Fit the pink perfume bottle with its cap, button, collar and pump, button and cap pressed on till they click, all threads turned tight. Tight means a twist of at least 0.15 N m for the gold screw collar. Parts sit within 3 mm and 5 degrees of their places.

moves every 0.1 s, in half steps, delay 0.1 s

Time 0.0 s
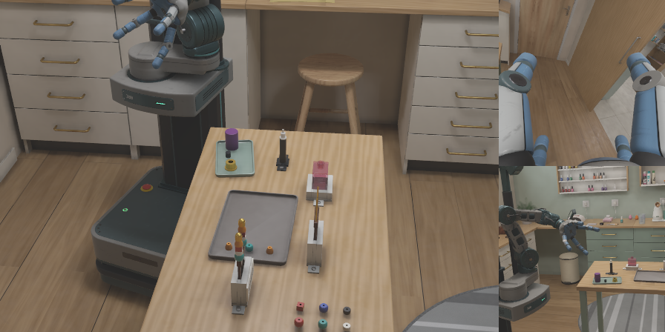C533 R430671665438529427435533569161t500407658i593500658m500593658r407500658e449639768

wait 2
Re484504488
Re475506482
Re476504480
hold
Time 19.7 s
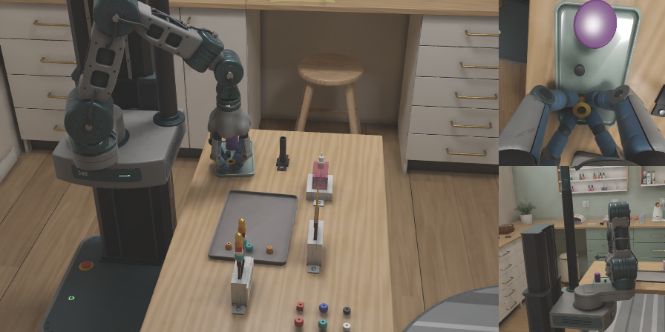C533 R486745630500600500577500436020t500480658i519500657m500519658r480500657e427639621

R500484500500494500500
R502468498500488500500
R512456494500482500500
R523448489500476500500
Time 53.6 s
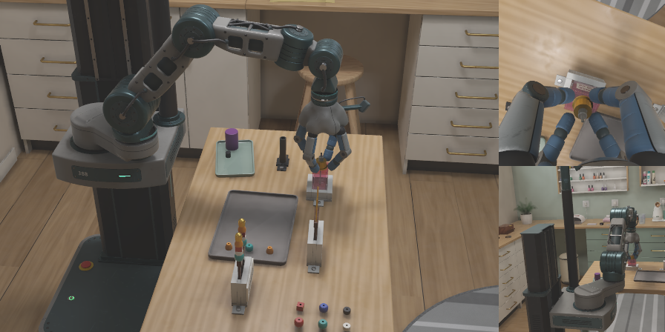C533 R540728603500600500442500418037t500472657i528500657m500528658r472500658e471652619

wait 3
R500482500500492500500
R500462500500484500500
R495448503500480500500
R490444508500478500500t500506500i495500500m500494500r505500500
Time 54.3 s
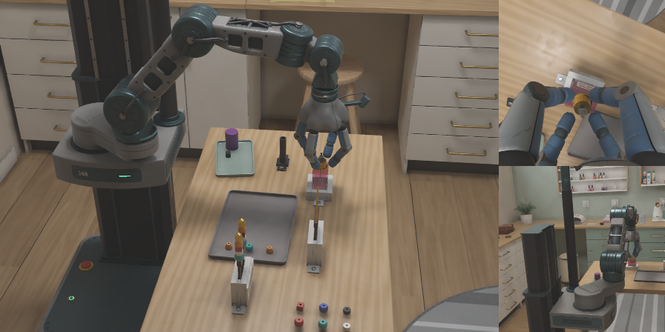C533 R540724603501600500447500415037t500473658i528500658m500528658r472500658e470652619

R478442515499474496500
R467446525496470489500t500506500i495500500m500494500r505500500
R451456534496468483500t500502499i498500499m500498499r502500499
R444468540497468479500t500505498i493500497m500493497r507500497
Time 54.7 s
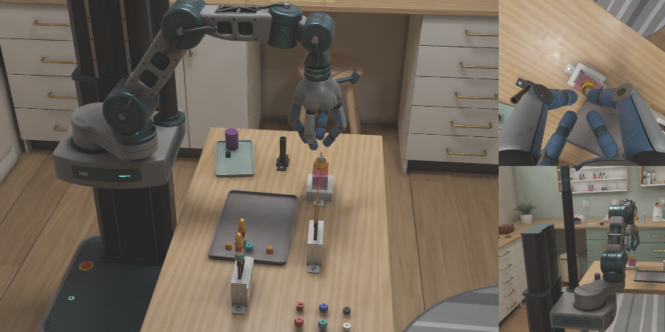C533 R536713606505600499464501407025t500478658i523500658m500523658r477500658e463646621

R436480545497468479500t500501500i497500500m500498500r502500500
R434490546495470478500t500502499i497500499m500496499r503500499
R433502548495470478500t500505498i494500497m500493497r506500497
R432510546494468480500t500499501i501500501m500501501r499500501
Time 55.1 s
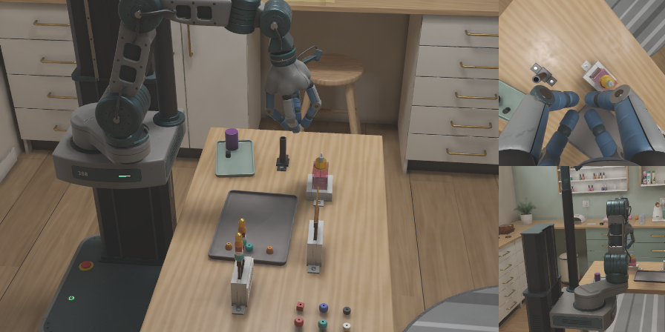C533 R524708615521598498487501401019t500481657i519500656m500519657r481500656e439637623

R434518544496468483500r498500502
R437524543497470487500m500505502
R439530541497470495500e436500485
R440534539495468503500e458500486
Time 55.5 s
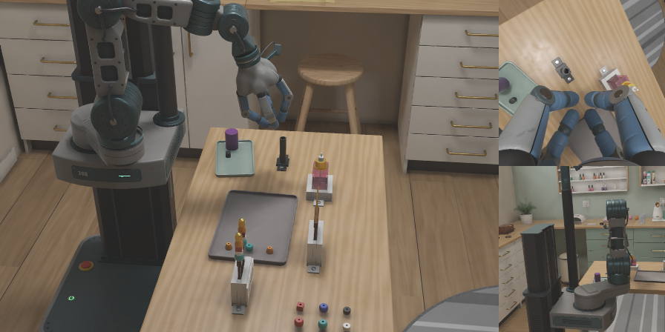C533 R512711623534594500507497400018t500481658i519500657m500518657r481500657e418635622

R442536540495468511500
R445538541494470519500
R448540539493470523500
R450540538494470525500
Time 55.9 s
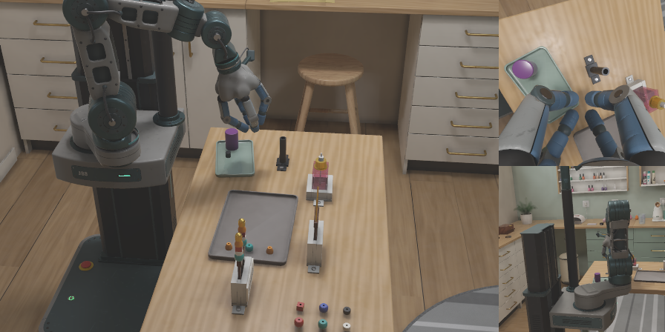C533 R498719633528596503532494405021t500480658i520500657m500520657r480500657e411636620

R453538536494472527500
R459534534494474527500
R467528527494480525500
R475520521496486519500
